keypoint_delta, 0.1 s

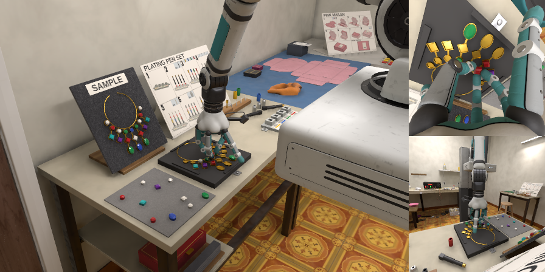R 27 571 962, -1 100 -1, -81 -1 -59, 14, tips 0 -15 147, 104 -34 137, 10 13 147, -8 11 147, -106 -34 135. Base. Camera 1371, 0 47 88, 100 0 0

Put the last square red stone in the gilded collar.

R525502518488500496515500508t500502499i504499496m498499499r501499499l500501500 B500500500
